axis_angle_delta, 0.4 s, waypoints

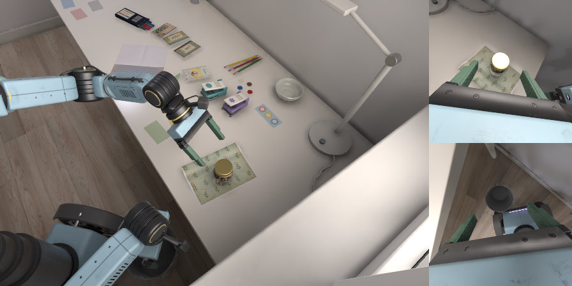R 449 120 -9, 0 0 -100, 0 -100 0, 110. L 544 363 141, 66 -27 -70, -37 -93 1, 92. Camera 597 0 758, -6 53 -85, 98 18 4

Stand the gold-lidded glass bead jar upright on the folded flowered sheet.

right position: 0.0 0.0 0.0
left position: 0.0 -0.1 0.2; rotation: -0.42 0.72 -0.55 0.2
